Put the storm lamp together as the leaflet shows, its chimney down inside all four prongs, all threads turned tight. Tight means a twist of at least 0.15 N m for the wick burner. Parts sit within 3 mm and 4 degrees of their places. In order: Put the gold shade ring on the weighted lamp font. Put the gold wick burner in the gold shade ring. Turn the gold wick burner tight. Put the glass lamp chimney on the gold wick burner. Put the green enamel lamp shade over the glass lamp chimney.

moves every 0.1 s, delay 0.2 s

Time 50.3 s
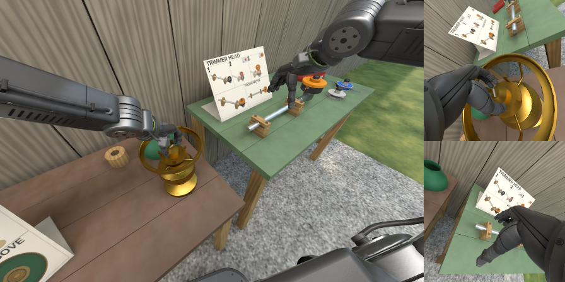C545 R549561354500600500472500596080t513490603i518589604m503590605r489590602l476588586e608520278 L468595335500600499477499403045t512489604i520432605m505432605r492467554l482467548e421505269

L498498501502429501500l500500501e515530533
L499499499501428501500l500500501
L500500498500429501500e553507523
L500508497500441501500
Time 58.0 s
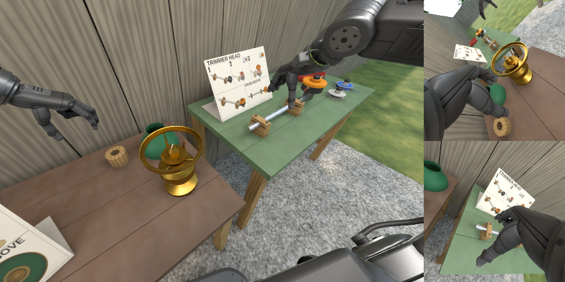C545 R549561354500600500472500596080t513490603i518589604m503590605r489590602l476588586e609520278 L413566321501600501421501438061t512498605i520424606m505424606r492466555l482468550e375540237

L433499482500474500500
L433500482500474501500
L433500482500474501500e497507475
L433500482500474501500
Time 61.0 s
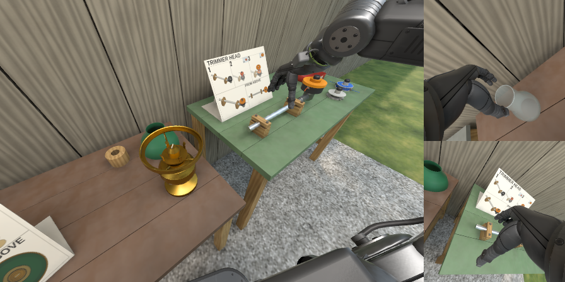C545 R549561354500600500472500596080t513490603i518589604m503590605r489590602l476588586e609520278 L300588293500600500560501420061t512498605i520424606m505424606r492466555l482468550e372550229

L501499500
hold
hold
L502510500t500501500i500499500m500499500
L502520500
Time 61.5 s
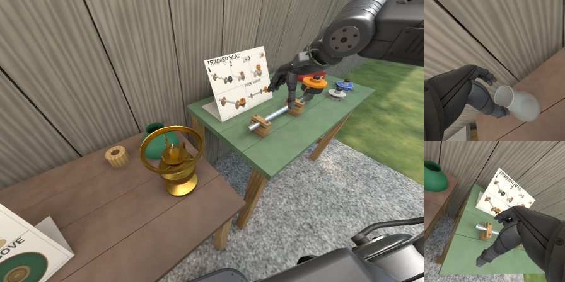C545 R549561354500600500472500596080t513490603i518589604m503590605r489590602l476588586e609519278 L300588293500600500560501420061t512498605i520424606m505424606r492466555l482468550e372550229

L502526500
L502524499
L502516499
hold
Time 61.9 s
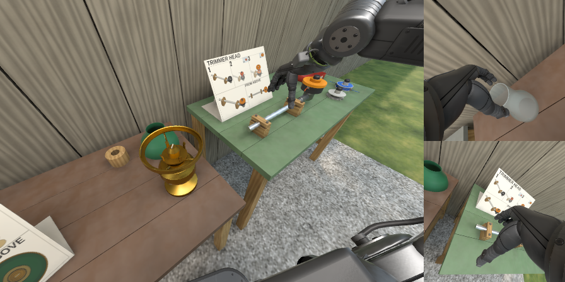C545 R549561354500600500472500596080t513490603i518589604m503590605r489590602l476588586e609520278 L300595294500600500560501420063t512498605i520423606m505423606r492466555l482468550e372553228

hold
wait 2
Lt500497500i500504500m500505500
Lt500491500i500509500m500510500
Lt500490500i500510500m500507500
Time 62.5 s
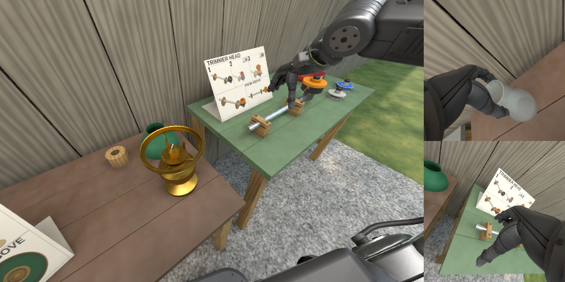C545 R549561354500600500472500596080t513490603i518589604m503590605r489590602l476588586e609520278 L300598293500600500560501420062t512498605i520423606m505423606r492466555l482468550e371554227

Li500503500m500505500
Lt500504500i500503500m500500499
Lt501486498i500507499m500509498r500500499
Lt502468493i499516497m500517495r500500497l500499498
Lt504454484i498521495m499522493l501500498
L503493500t504457485
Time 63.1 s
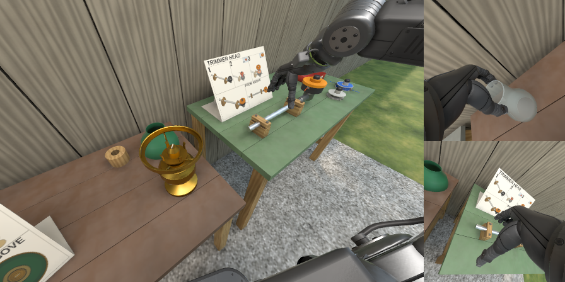C545 R549561354500600500472500596080t513490603i518589604m503590605r489590602l476588586e609520278 L300598293500600500560501420047t513492605i520433606m505432605r492466555l482468550e371554227

L507484501500502500500t504459486i498521495m499523493r500500498l501500498
L516471505500505500500t503466490i499519496m500520495r500500498
L529461511500509500500t501474494i499514498m501516497r500500498l500500498
L541454516500513500500t500481497i499510499m501512498r500500498l500500498
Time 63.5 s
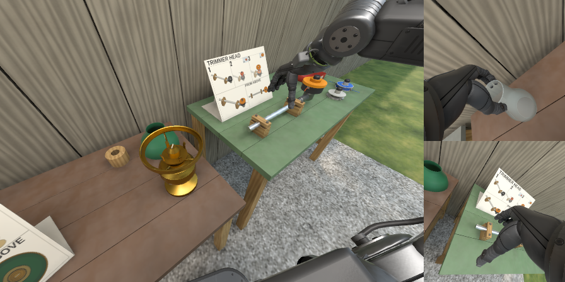C545 R549561354500600500472500596080t513490603i518589604m503590605r489590602l476588586e609520278 L301595294500600500560500420045t513490605i520433605m504432605r492466552l483467547e372553226

L548452519500515500500t500486498i499507499m500509498r500500498e502487487
L552452520500516499500t500489499i500505500m500507499r500500498l500499498
L553453520500516499500t499492499i500504500m500506499r500499498
L554453520500515499500t499493500i500503500
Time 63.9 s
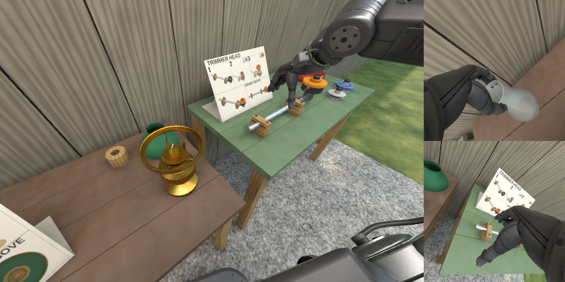C545 R549561354500600500472500596080t513490603i518589604m503590605r489590602l476588586e609519278 L313582299499600500548501412046t513492605i520433605m505432605r492466550l483467545e372549222

L554454520500515499500t500487499i499505499m500507499l500499500
L555453521500516500500t501480498i499508499m500510498r499499500
L555454521500516500500t502470494i499513498m500515496
L555454521500516500500t503466491i498515497m499517495r499499499l500499499e504479517
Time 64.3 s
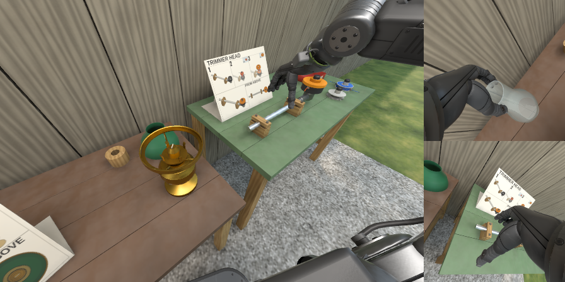C545 R549561354500600500472500596080t513490603i518589604m503590605r489590602l476588586e609519278 L330567306500600500533501406047t512492605i520433605m505433606r492465548l482466544e372545222

L554454521500516499500t503467492r500499499e507474517
L554454521500516499500t502471494i498514498m499516496e510468518
L554454521500516499500t501477496i499511499m500514497r500499499e513463518
L554453520500516500500t500482498i500508499m501511498e517459518
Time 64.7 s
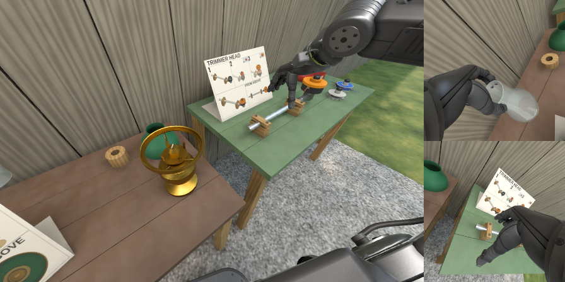C545 R549561354500600500472500596080t513490603i518589604m503590605r489590602l476588586e609520278 L347553313499600500515500401045t513491605i520433605m505433606r491464548l482465543e374538227

L554454520500515500500t500487498i500506499m501509498e519459520
L555456520500515500500t500490499i500505499m501507498e521461521
L557459520500515499500t500492500i499503500m500506499e522465522
L560465520500516499500t500490500i499504500r500501501l500500501e521471523
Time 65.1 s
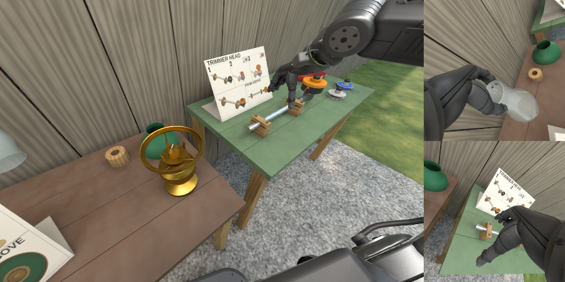C545 R549561354500600500472500596080t513490603i518589604m503590605r489590602l476588586e609519278 L365538320499600500498500400046t512492605i520434605m506433606r491464547l482465543e379525233

L563470519500516499500t501483498i499506499m500508498e521476522
L565477519500516500500t502473495i499511498m500513496e522477520
L567483519500515500500t503462489i498517496m499519494e522479519
L569489518501515500500t503464490r500499499e520483519
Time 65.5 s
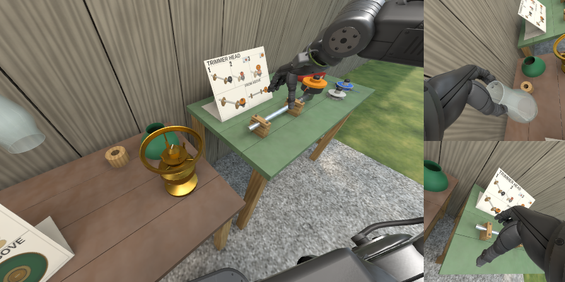C545 R549561354500600500472500596080t513490603i518589604m503590605r489590602l476588586e609520278 L384527327500600500480500402046t512492605i520434605m506433606r491465548l482465544e386516240

L570494517501515499500t502469492i498515497m499517495l500500499e518488520
L570497516500515499500t501475495i499512498m500515496e518491522
L569499516500516499500t501481497i500509499m501511497e520491525
L570500515500516499500t500486498i500506499m501509498e521492526
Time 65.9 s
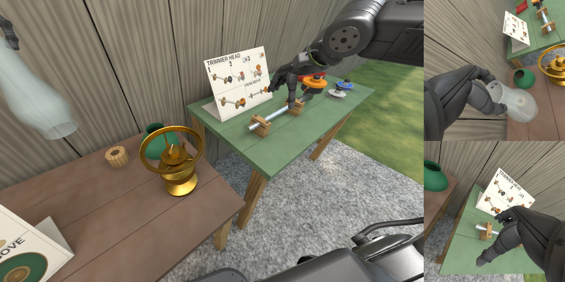C545 R549561354500600500472500596080t513490603i518589604m503590605r489590602l476588586e609520278 L406524333499600500464500407045t513491605i519434605m505433605r492464547l481465543e393511246

L570502514500516499500t500489499i499504499m500507498e522494526
L570506511501515499500t500491500i499503500m500506499e521496525
L570512508501515499500t500492500m500505499r500500501l501500501e519498523
L568519503501515499500t501486499i500505500m500507499r500501501e515502522
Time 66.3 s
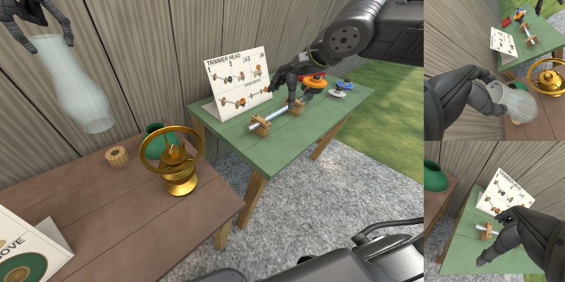C545 R549561354500600500472500596080t513490603i518589604m503590605r489590602l476588586e609520278 L429524338500600500448499415046t512492604i520434605m505433605r492464547l481465543e400508254

L566524498500515499500t501478497i499509499m500511498l501501501
L561530493500515499500t503467492i499514497m499516495
L555532490500515499500t503465491i498516497m499518495
L547532488500513499500t502469493i498514497m500517495r500499499l500499499
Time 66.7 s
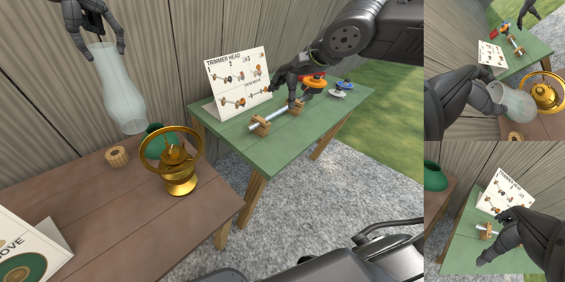C545 R549561354500600500472500596080t513490603i518589604m503590605r489590602l476588586e609520278 L451530340500600500434500424046t512492605i520434605m505433606r492465548l482465544e404509260

L538528488500511499500t502474495i499512498m500515496
L526520490t501480497i499509499m500512497e503503506
L514511494500504500500t501485498i499506499m500509498
L505504496t500489499i499505500m500508499
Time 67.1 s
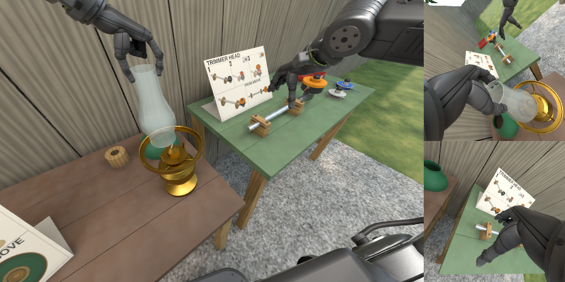C545 R549561354500600500472500596080t513490603i518589604m503590605r489590602l476588586e609520278 L466540336500600500424500435045t513491605i520434605m505433606r492464547l482465543e405511264

Lt500491500i500503500m500506499
Lt500491500
Lt500485499i499506499m500508498l500501501
Lt501478497i499509499m500511497r500500501
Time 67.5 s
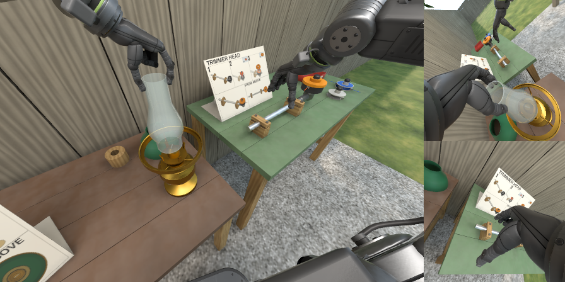C545 R549561354500600500472500596080t513490603i518589604m503590605r489590602l476588586e609519278 L469542335500600500423499436047t513493605i520433606m505433606r492464547l482465543e406511264

Lt502467492i498515497m500517495
Lt502463490i499516497m500518494
Lt502465491r500500499l500499499
Lt501471494i499514498m500516496
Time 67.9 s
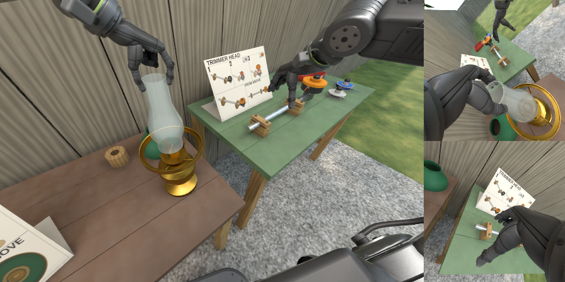C545 R549561354500600500472500596080t513490603i518589604m503590605r489590602l476588586e609519278 L469542335500600500423500436045t513491605i520434605m505433606r492464548l482466544e406511264

Lt501478496i498510498m500513496
L498499498t500484498i498507499m500510498
Lt500488498i499505499m500508498
Lt500490499i499503500m500506499
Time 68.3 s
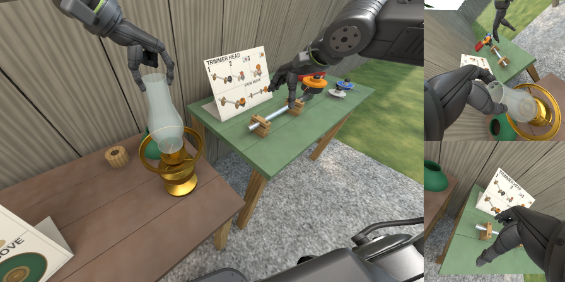C545 R549561354500600500472500596080t513490603i518589604m503590605r489590602l476588586e609519278 L469542335500600500423500436045t513492605i520434605m506433606r492464547l481465543e406511264

Lt500492500i500502500m500505499
L499499498t500487499i499504500m500507498l501501501
Lt501481498i499508499m500510498
Lt502472495i499512498m500514496
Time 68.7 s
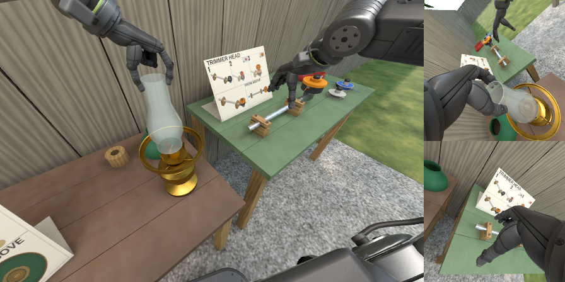C545 R549561354500600500472500596080t513490603i518589604m503590605r489590602l476588586e609519278 L468542335500600500423500436047t512493605i520433605m506433606r492464547l481465543e405511263

L499500498t502466492i499515497m499517495
L500506498501500499500t502469493i499514498m499516495l500499499
L501513498502500499500t502473495i499512498m500515496
L501518498t501477496i499510498m500513496
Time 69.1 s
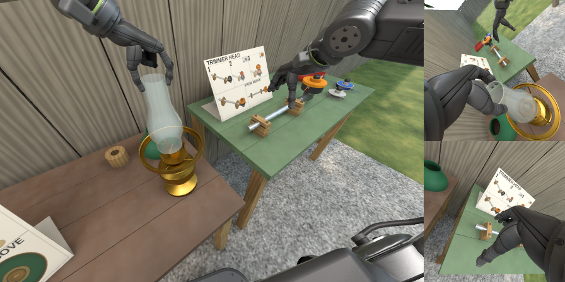C545 R549561354500600500472500596080t513490603i518589604m503590605r489590602l476588586e609519278 L468542335500600500423500436045t512491605i520434605m505433605r492464547l482466544e405511263

L501518498t501482498i499508499m500511498
L500517498501500499500t501486498i499505499m500509498
L499515498t501490499i499504500m500507499
L499513498t500491500i499503500m500506499e497503501
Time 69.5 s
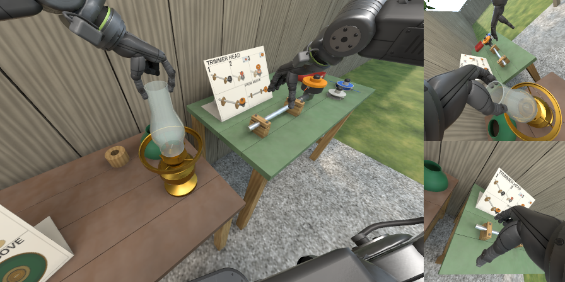C545 R549561354500600500472500596080t513490603i518589604m503590605r489590602l476588586e609519278 L469548335501600501423501436046t512492605i520434605m505433606r492464547l482465543e403513264

L499511499t500488499m500507498l500501501e499501501
L500508499t500482498i499507499m500510497
L500506499t501474495i499511498m500514496r500500501
Lt502467492i499515497m500517495
